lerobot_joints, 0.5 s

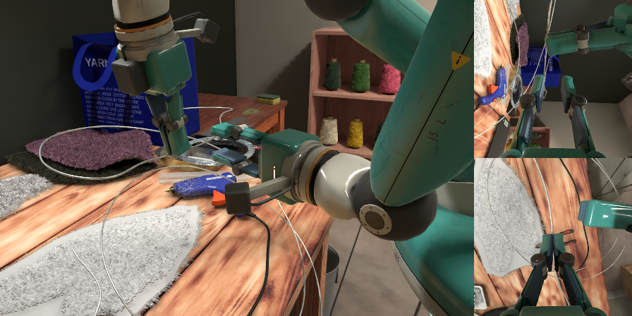R joints -26 59 40 -25 103 159, 559 -43 274, -14 -20 -97, -74 67 -3, 1. L joints -10 36 138 -39 -70 -100, 494 -39 270, 64 -77 0, 0 0 100, 24. Torso joints 523. Camera 504 452 446, -5 -93 -37, -100 6 -2
{"right_j1.pos": -26.4, "right_j2.pos": 58.6, "right_j3.pos": 39.9, "right_j4.pos": -24.6, "right_j5.pos": 102.9, "right_j6.pos": 159.2, "right_grip.pos": 1, "left_j1.pos": -10.3, "left_j2.pos": 35.8, "left_j3.pos": 138.5, "left_j4.pos": -39.0, "left_j5.pos": -70.2, "left_j6.pos": -99.6, "left_grip.pos": 25, "t1.pos": 522.9}

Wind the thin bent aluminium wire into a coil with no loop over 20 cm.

{"right_j1.pos": -26.4, "right_j2.pos": 58.7, "right_j3.pos": 39.9, "right_j4.pos": -24.6, "right_j5.pos": 102.9, "right_j6.pos": 159.2, "right_grip.pos": 0, "left_j1.pos": -10.3, "left_j2.pos": 35.9, "left_j3.pos": 138.5, "left_j4.pos": -39.0, "left_j5.pos": -70.3, "left_j6.pos": -99.6, "left_grip.pos": 25, "t1.pos": 522.9}
